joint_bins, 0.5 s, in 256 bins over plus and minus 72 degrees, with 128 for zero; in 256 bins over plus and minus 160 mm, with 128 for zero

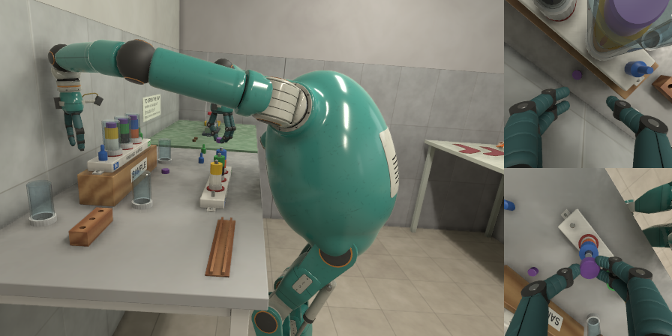R joints 107 37 -62 115 -83 99 111, 358 6 161, 0 0 -100, -99 17 0, 20, tips 0 -18 144, 12 18 146, -12 19 146. L joints 113 64 -94 53 -67 89 164, 616 371 160, -3 -7 -100, -89 45 0, 53, tips 0 36 146, 12 -35 147, -12 -35 147. Torso joints 434. Base. Camera -242 977 386, 41 -87 -28, -89 -45 7

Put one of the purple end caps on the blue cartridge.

128 128 128 128 128 128 128 10 128 128 128 128 128 128 128 128 128 120 114 128 116 128 121 127 109 128 128 128 128 128 128 128 128 128 128 128 128 128
